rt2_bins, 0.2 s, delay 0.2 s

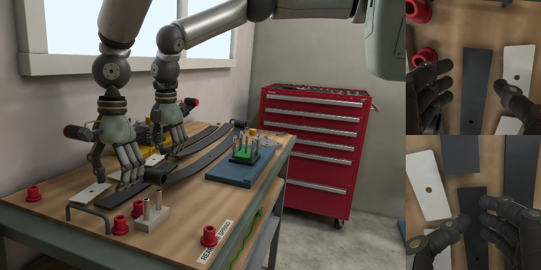R 599 16 70, 0 -5 -100, -100 -1 0, 11, tips 0 -13 142, 23 16 145, 0 16 145, -23 15 145. L 594 249 71, -3 6 -100, 100 1 -3, 50, tips 0 35 145, 23 -33 146, 0 -33 146, -23 -33 146. Base. Camera 176 723 343, 39 -88 -26, -91 -41 5

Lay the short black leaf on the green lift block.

0 128 128 117 131 128 126 211 128 128 128 128 128 128 128 128 128 128 128 128 129 127 121 131 126 128 153 128 128 128 128 128 128 128 128 128 128 128 128 128 128 128
